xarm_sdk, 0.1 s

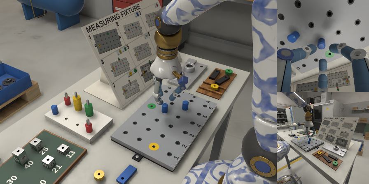R 384 -153 82, 0 0 -100, 87 49 0, 30, tips 0 -23 146, 20 11 147, -20 11 146. Base. Camera 85 442 593, 45 -67 -60, -83 -55 -1
arm.set_servo_cartesian([383.9, -153.3, 81.7, -179.9, -0.1, 119.5])
arm.set_gripper_position(180)
arm.move_thumb(0.0, -23.0, 146.1)
arm.move_index(20.3, 11.4, 146.6)
arm.move_middle(-19.9, 11.2, 146.3)
base.move(0.0, 0.0, 0.0)

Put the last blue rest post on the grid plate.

arm.set_servo_cartesian([406.1, -138.7, 130.7, -179.8, -0.1, 119.6])
arm.set_gripper_position(181)
arm.move_thumb(0.0, -23.1, 146.1)
arm.move_index(20.4, 11.5, 146.6)
arm.move_middle(-19.9, 11.4, 146.2)
base.move(0.2, 0.0, 0.0)
